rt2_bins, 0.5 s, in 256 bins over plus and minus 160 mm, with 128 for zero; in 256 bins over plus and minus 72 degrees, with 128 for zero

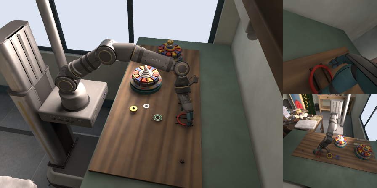R 627 -68 41, 0 0 -100, 37 -93 0, 79, tips 12 -6 104, 20 86 105, 6 86 105. Base. Camera 545 -699 765, -13 71 -69, 98 18 0

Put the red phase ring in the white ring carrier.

0 128 128 124 128 128 128 91 128 135 128 128 122 128 128 121 128 128 128 128
